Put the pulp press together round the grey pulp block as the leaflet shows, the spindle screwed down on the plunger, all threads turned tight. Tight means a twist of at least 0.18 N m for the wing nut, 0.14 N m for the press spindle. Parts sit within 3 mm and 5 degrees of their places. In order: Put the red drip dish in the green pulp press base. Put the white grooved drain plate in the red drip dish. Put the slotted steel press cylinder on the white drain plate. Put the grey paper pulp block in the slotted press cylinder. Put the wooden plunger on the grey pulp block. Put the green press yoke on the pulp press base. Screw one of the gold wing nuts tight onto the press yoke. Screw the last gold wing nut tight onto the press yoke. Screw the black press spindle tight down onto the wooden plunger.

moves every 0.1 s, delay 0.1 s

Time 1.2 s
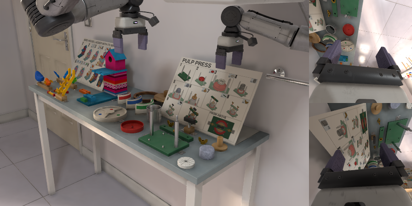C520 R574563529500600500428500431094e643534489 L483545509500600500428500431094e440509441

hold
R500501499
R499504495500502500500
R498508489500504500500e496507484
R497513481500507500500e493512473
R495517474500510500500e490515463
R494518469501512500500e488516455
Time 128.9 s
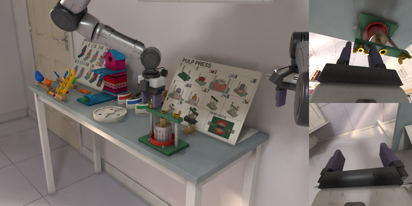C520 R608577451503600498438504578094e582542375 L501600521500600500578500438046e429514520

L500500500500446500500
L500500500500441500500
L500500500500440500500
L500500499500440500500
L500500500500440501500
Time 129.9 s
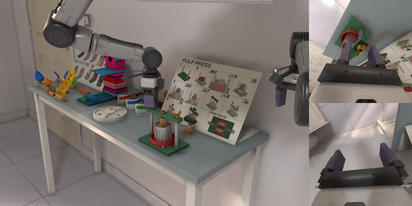C520 R608577451503600498438504578094e582542375 L501600521500600500516500599046e426526502

L500501500500440500500
L500501499500440500500
L500500500500440500500
L500500500500440500500
L501500500500440500500
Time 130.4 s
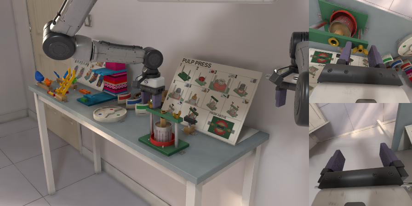C520 R608577451503600498438504578094e582542375 L501600521500600500419500558046e428534489

L500500500500440501500
L500500500500440500500
L500500500501440500500e519518466
L501500500501440501500
L501500500500440501500
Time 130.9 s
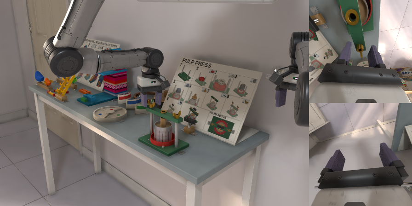C520 R608577451503600498438504578094e582542375 L501600521501600500412500453046e436544472

L500501499500440500500
L500501500500440500500e537515464
L501500500500440500500
L501499501501440501500e546511469
L501500499500442501500
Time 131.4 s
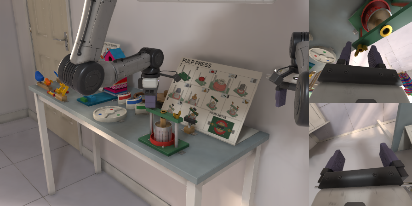C520 R608577451503600498438504578094e582542375 L501600521501600500514499401046e460554450

L500500500500451500500
L501500500501463500482
L500500501501479501500
Le512501497
hold
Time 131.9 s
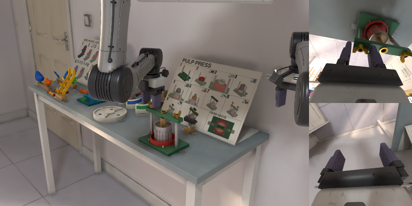C520 R608577451504600498438504578094e582542375 L501600521500600500573500432039e477555443

hold
hold
L500500501500503500500
L500500501500514500500
L500500501500529500500
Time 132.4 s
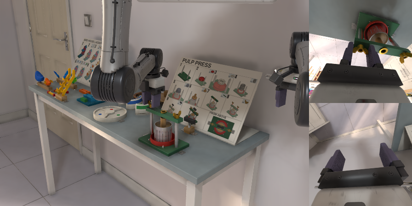C520 R608577451503600498438504578094e582543375 L501600521500600500572500431037e477555443

L500500501500544500500e458496518
L500499501500555500500
L501499501500560500500e448490531
L501500500500561500500
L501500500500561500500
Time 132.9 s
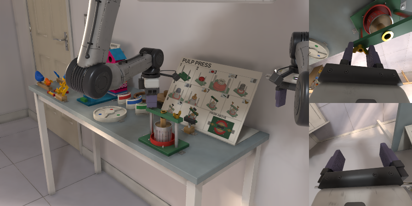C520 R607577451503600498438504578094e582542375 L501600521500600500490500401037e452551456

L501500500500562500500
L501500500500561500500e464482540
L500500499500560500500
L500500499500560500500
L500500499500560500500
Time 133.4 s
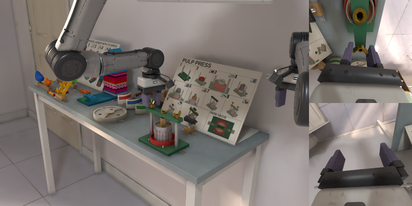C520 R607577451503600498438504578094e582542375 L501600521500600500410500456037e436544472

L500500499500561500500
L500500499500561500500
L499500499500560500500
L499500499500560500500
L499500499500560500500
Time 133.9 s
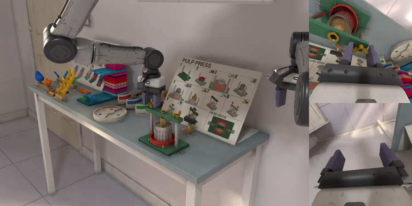C520 R608577451503600498438504578094e582542375 L501600521500600500421500561037e428534489

L499500499500560501500
L498500500500561501500
L498500500500560501500
L498500500500560501500
L498500500500560501500
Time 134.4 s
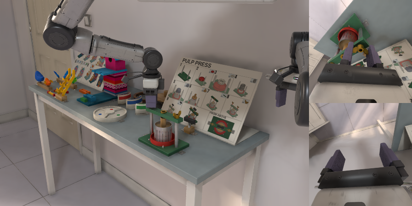C520 R608577451504600498438504578094e582542375 L501600521500600500520500598037e426526502

L498500500500560501500
L498500501500560501500
L499500501500560500500
L499500501500560500500
L499500501501560500500
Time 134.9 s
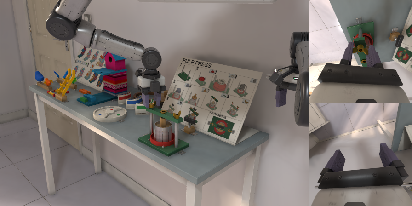C520 R608577451503600498438504578094e582542375 L501600521500600500599500516037e427518514

L499500501501559500500
L499500501500550500500
L500500501500538500500
L500499501501521500500
L500499501500508500500
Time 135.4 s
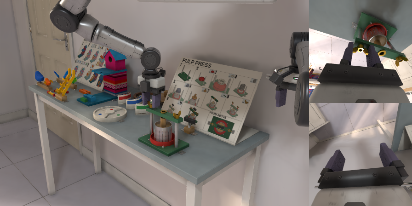C520 R608577451503600498438504578094e582542375 L501600521500600500578500437037e429514519

hold
hold
L500499501501499500510
L500499501500499500509
hold
hold
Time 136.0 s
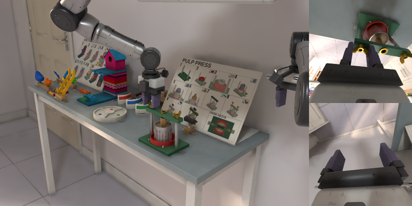C520 R608577451503600498438504578094e582542375 L501600521500600500573500432037e429514520

hold
hold
L501500500501498500500
L501500500501486500500
L501500500500471500500
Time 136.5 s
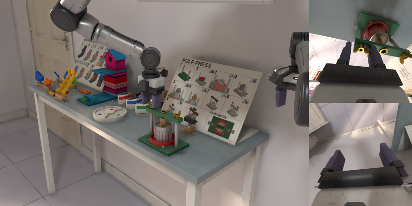C520 R608577451503600498438504578094e582542375 L501600521500600500575500434046e429514520

L500500500500456500500
L499501500500446500500
L500501499500441500500
L500500500500439500500
L500500500500440500500
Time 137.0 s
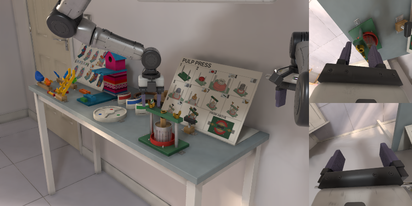C520 R608577451503600498438504578094e582542375 L501600521500600500598500518046e427519514

L500500500500440500500
L501500500500440500500
L501500500500440500500
L500500500500440500500
L500500500500439500500
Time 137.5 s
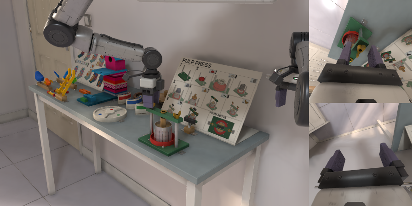C520 R608577451503600498438504578094e582542375 L501600521500600500517500599046e426526502

L500500500500440500500
L500500500500439501500
L500500500500440501500
L500500500500440500500
L500501500501440500500
